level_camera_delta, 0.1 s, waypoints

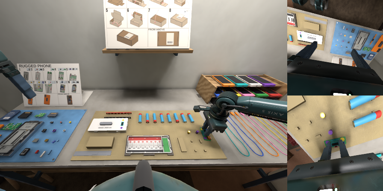R 327 456 284, 1 100 0, 15 0 99, 25. L -402 173 230, 0 100 0, -100 0 0, 110. Base. Head 0 38. Camera 494, 0 61 79, 100 0 0

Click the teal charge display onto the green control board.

R499501500500500500487 L500500500500500500500 E501500
